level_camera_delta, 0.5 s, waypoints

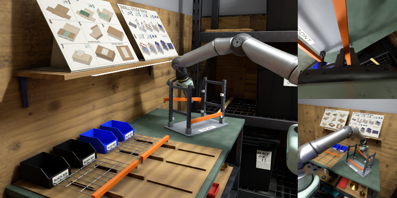R 230 332 1476, 32 91 26, -45 -10 89, 13. Base. Camera 1319, 0 22 97, 100 0 0

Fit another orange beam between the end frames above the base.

R507542517497480483487 B500500500
